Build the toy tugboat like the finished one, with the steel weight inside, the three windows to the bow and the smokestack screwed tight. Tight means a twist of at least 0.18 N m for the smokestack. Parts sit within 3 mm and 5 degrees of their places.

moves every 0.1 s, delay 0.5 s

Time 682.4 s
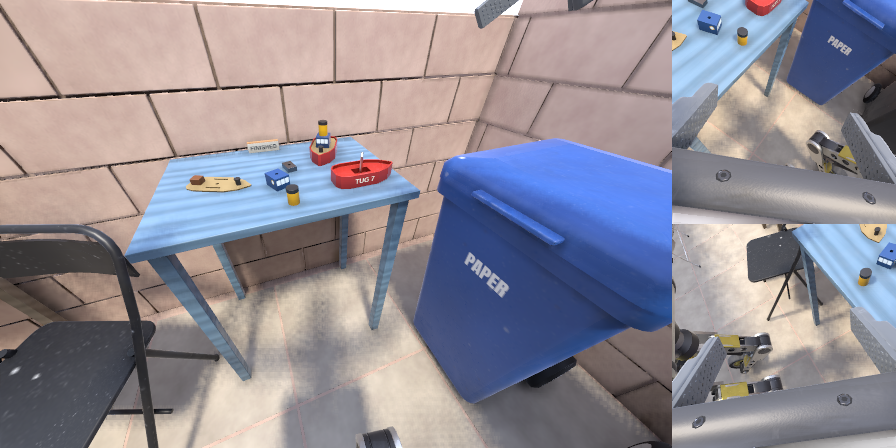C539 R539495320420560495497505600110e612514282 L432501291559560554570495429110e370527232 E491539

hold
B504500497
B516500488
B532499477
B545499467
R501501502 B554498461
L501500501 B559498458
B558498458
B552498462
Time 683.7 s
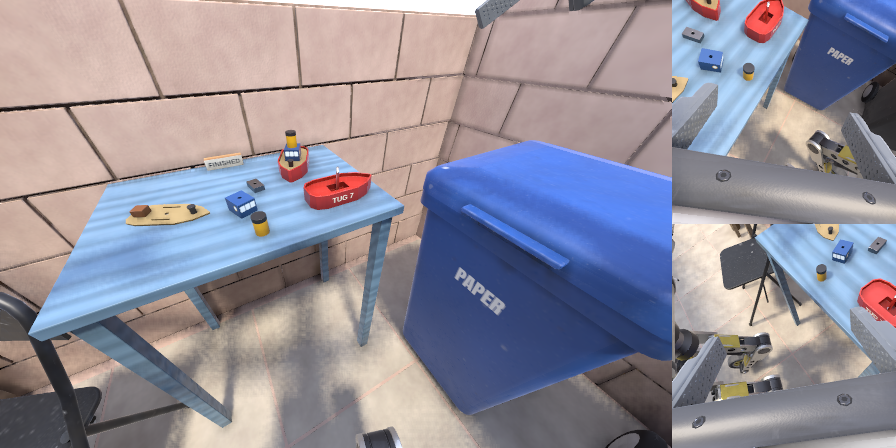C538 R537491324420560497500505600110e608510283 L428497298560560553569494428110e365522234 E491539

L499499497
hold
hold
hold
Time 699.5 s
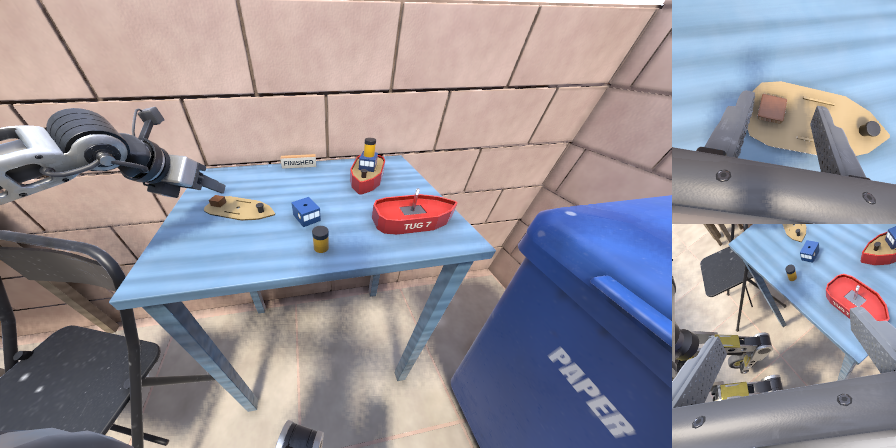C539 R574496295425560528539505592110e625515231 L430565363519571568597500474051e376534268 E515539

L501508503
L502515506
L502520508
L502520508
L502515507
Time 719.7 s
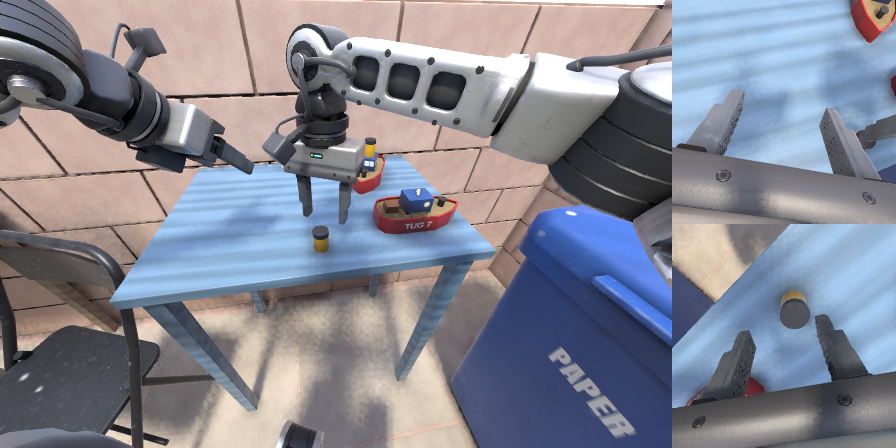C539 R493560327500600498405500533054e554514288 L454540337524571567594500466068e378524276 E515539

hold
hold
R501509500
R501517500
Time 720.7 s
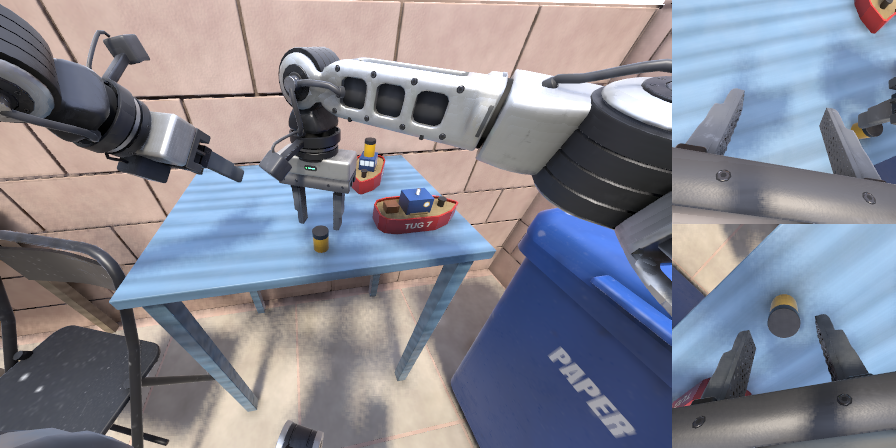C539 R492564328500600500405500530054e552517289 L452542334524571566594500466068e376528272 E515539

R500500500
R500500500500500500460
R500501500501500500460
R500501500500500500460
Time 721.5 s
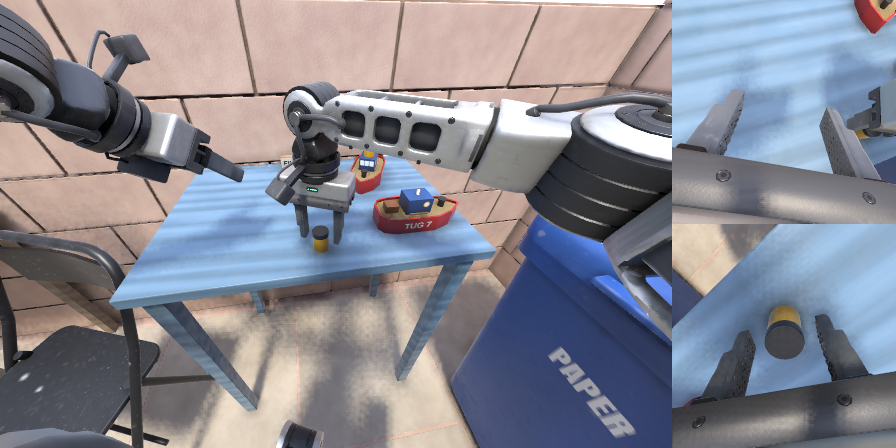C539 R492573328500600500405500530046e553521289 L452542334524571566594500466068e376528272 E515539

hold
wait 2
R503490501500499500500
R508479503500498500500 L502500501500501500540
R522472510500494500500 L510501507501504500540
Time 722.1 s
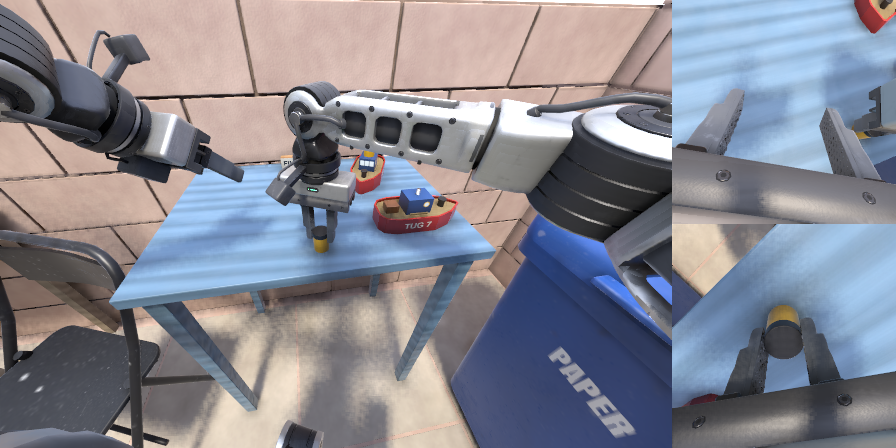C539 R492573328500600500405500530029e553521289 L452542334524571566594500466068e376528272 E515539

R535471516500489500500 L521503514501509499524
R544474520500487500500 L535508517502514499500
R547477521500487500500 L545512516503518498500e513488523
R548480522500487500500 L550516513504519498500e514487524
R548481522500487499500 L550517510504520498500
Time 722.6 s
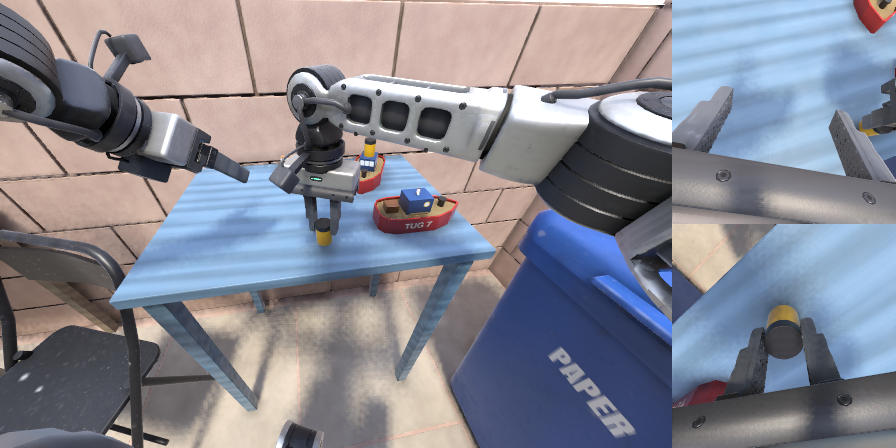C539 R494567329500600500404500527029e554519289 L452542334525571566594500465101e376527272 E515539

R548485522500487499500 L550518505503520497500
R548488521500488500500 L550519502503520497500
R542493518500490500500 L549518502503520496500
R533497515501491499500 L549517503503520496500
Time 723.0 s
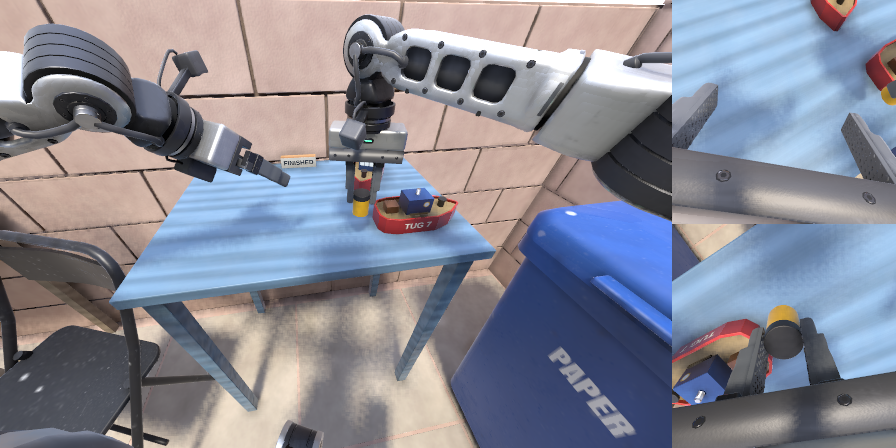C539 R515557338499600500400499509029e565515288 L470546342540568561584500445110e382524281 E515539

R521500510501494499500 L548516504502520496500e527499527
R512500506500497500500 L548516505502520496500e530500527
R505500502 L548516507502520496500
L547516507502520496500
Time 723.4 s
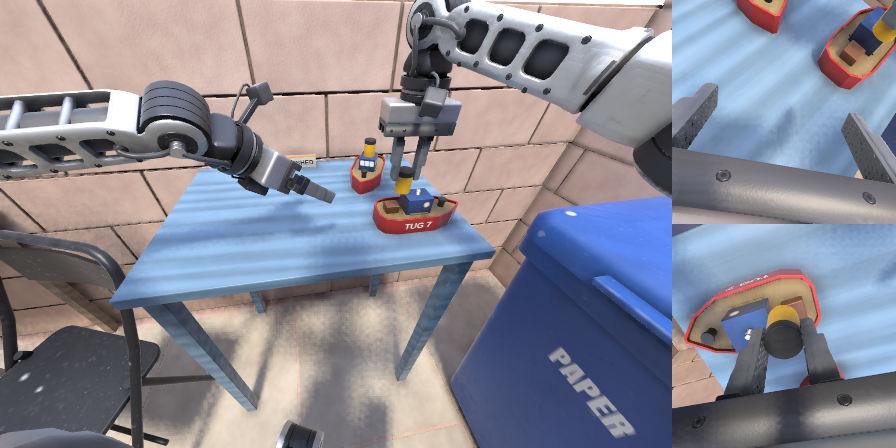C539 R533551346499600500400499493029e571513286 L489553344557564552567500426110e390521292 E515539

L540512507501517497500
L531509505501513497500
L520506503501508498500
L511504502500505499500
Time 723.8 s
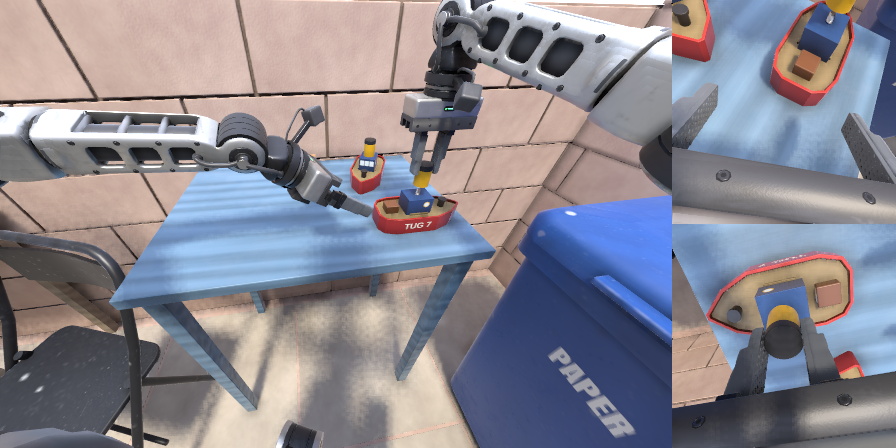C539 R544551350500600500401500484029e572513286 L512562346574559532539500408110e401521304 E515539

L504501501500502499500
hold
hold
hold
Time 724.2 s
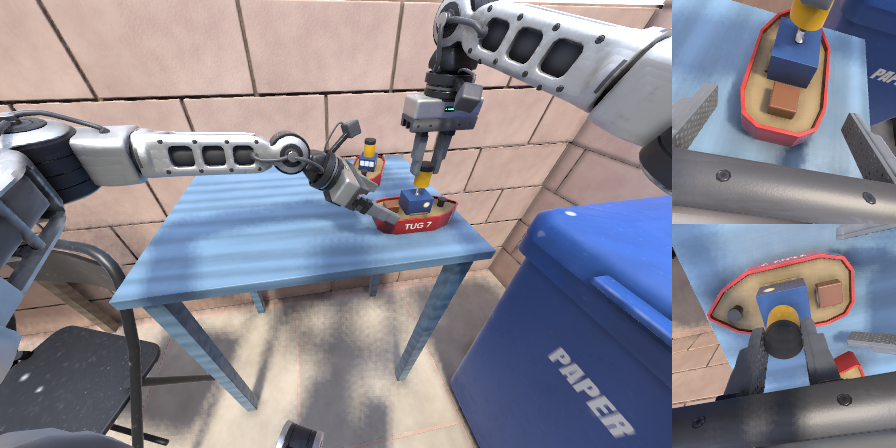C539 R544551350500600500401500484029e572513286 L528567348582555515518500402110e415528313 E515539

R500502501 L506504501
R500505501500500501500 L512509501
R500509501 L517513502
R500510500 L517513503
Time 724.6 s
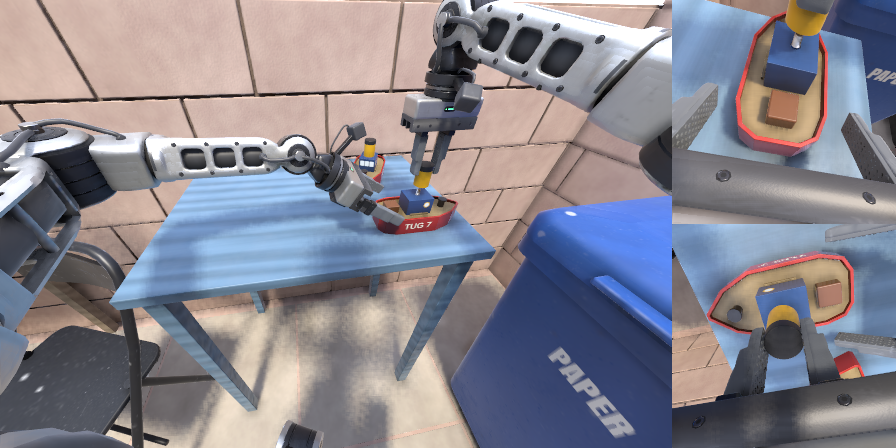C539 R544551350500600500401500484029e572513286 L530567348583554512515500401110e417531314 E515539

R500509500 L514510502
R500507500 L509507501500500500473
R500504500 L505503501
R500502500500502500507
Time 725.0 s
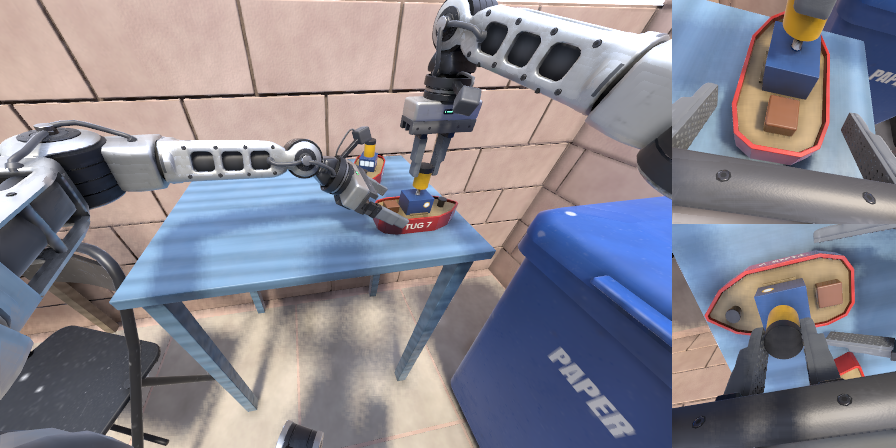C539 R544552351499600500401499484029e572514286 L533570349583555512515500401110e420532315 E515539

R500501500500511500500
R500501500500523500500
R500501500500538500500 L501500500500500500493
R500501500500549500500 L501500500500500500504
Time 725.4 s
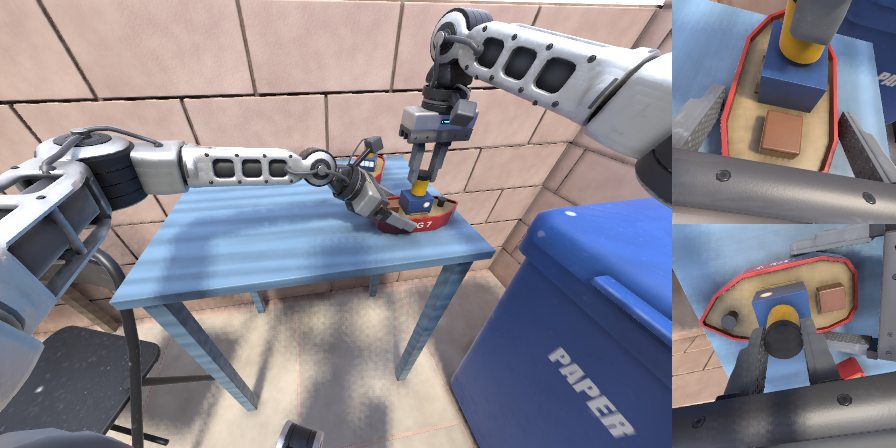C539 R544556351499600500401499484029e573516286 L538574349583555512515500401087e425533317 E515539

R500501500500554500500
R500501500500555501500
R500501500500556501500
R500501500500556500500
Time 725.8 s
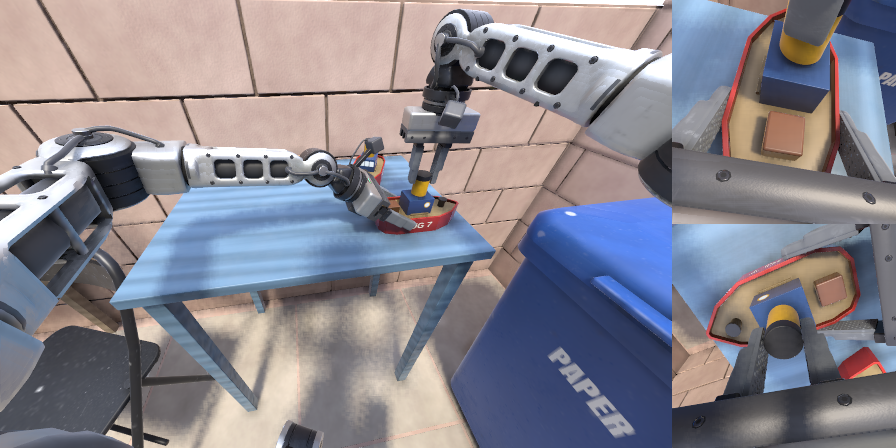C539 R544556351499600501400499508030e574516286 L538574349583555513515500401088e426534317 E515539

R500501500500555500500e498495500
R500501500500555500500
R500501500500556500500
R500501500500556500500
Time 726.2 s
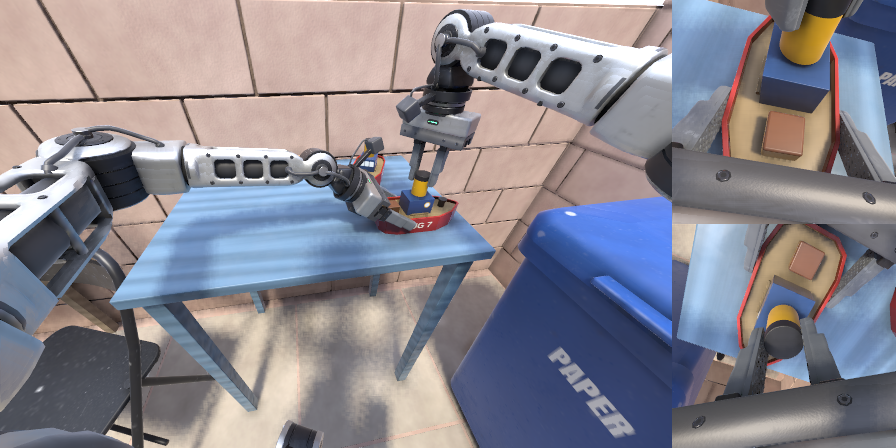C539 R544556351500600501435499576030e575515286 L538574349583555513515501401088e426533317 E515539

R500501500500555500500
R500501500500555500500
R499501500500556500500
R499501500500556500500
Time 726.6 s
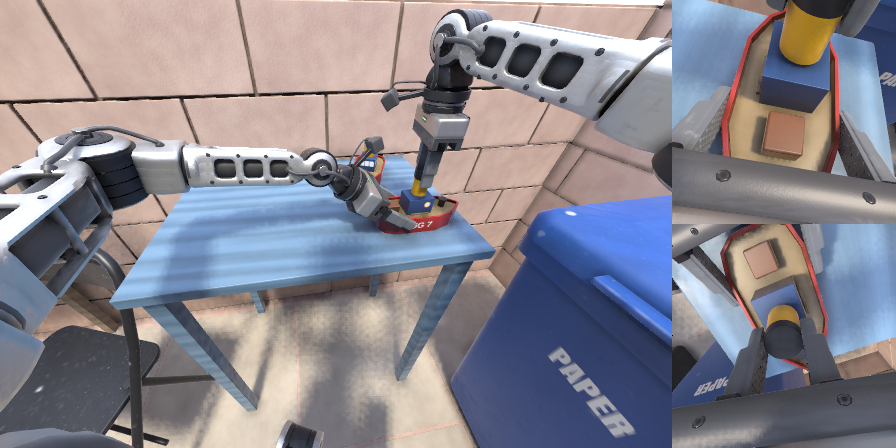C539 R544556350501600501511499599030e574514286 L538574350583555513515500401088e426533317 E515539

R499501500500556500500
R499501500500555500500
R499501500500555500500
R499501500500556500500
